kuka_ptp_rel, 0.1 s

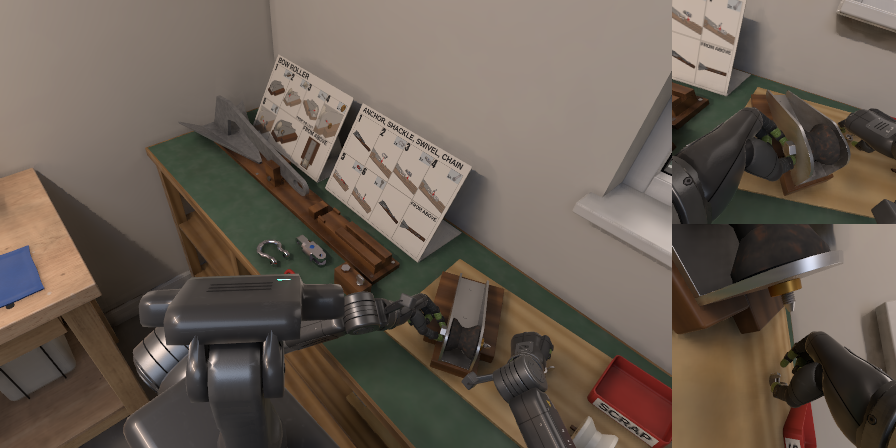R joints 58 29 -71 89 13 -57 21, 621 -121 38, 46 -36 -81, 76 63 15, 15, tips 15 26 124, 15 68 126, 7 43 73, -10 41 65, -21 39 59. L joints 21 23 -31 117 13 -63 85, 507 63 85, 31 -70 -65, -91 -41 1, 8, tips 15 -31 124, 15 -63 126, 7 -45 63, -10 -43 56, -22 -42 51. Torso joints 297. Base. Camera -58 -176 941, 51 52 -69, 72 -69 1

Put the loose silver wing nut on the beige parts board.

R: PTP_REL {A1 0.79, A2 0.23, A3 0.75, A4 0.89, A5 2.36, A6 -0.94, A7 -0.58}
R: GRIP(16.4)
R: SET_thumb({thumb_x 0.0, thumb_y -1.1, thumb_z 0.0})
R: SET_middle({middle_x 0.1, middle_y 0.8, middle_z 1.0})
L: GRIP(0.0)
